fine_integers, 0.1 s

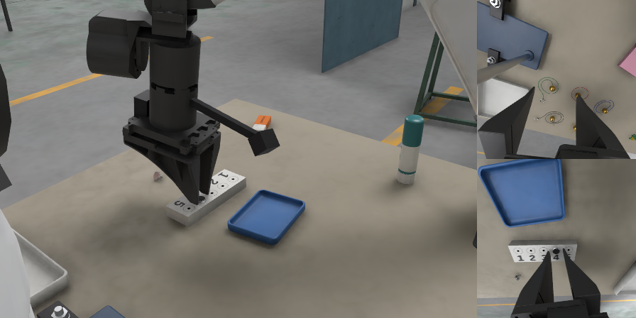R 411 -101 31, 15 2 -99, -10 100 1, 23. L 399 300 124, -1 1 -100, -3 100 1, 75. Camera 65 312 376, 49 -72 -49, -84 -55 -4
41051,-10105,3054,-1482,29903,229,2335,39896,29970,12355,498,-31291,-127,7500

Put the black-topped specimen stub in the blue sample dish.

41030,-10115,2877,-1475,29896,231,2335,39897,29966,12352,497,-31287,-127,7500
